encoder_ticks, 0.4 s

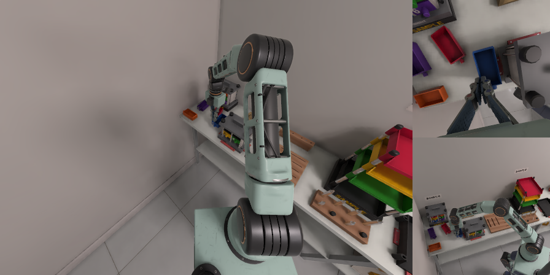R joints 4 47 14 80 -14 55 -120, 617 47 60, 1 -1 -100, -73 -68 0, 1. Torso joints 338. Base. Camera -4 131 647, 63 -3 -78, -6 -100 0
2097,2580,2212,2956,1894,2670,687,1,338,0,0,2048

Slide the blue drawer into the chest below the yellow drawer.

2046,2478,2223,3151,1895,2584,778,0,338,0,0,2048
